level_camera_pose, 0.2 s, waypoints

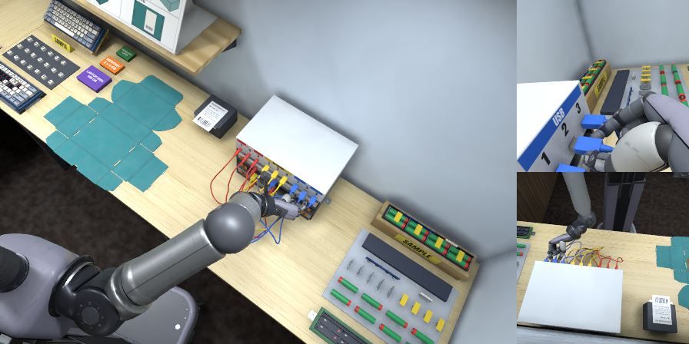R 175 944 399, 55 50 67, 75 5 -66, 3, tips 9 29 103, 13 51 105, 5 38 53, -8 36 47. Base. Camera 1130, 5 89 45, 100 -5 0
R544736350555550567575505434003t500500500i500500500m500500500r500500500 B500500500

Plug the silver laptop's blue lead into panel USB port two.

R544735351555550567574508433000t508534481i508465478
